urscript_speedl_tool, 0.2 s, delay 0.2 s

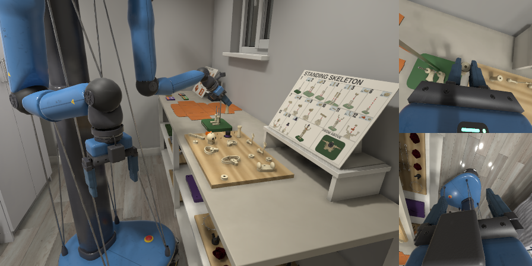R -209 327 502, -1 100 0, -74 0 -67, 94. L 164 293 1275, 66 71 26, 37 0 -93, 22. Base. Camera 466, 1 35 94, 100 -2 0

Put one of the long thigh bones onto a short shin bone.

speedl(in_tool([0.000, 0.000, 0.000, 0.00, 0.00, 0.00]), a=5) # right
rq_move(0) # right
speedl(in_tool([0.021, -0.062, -0.027, 0.19, 0.06, -0.20]), a=5) # left
rq_move(255) # left
set_base([0.000, 0.000, 0.00])
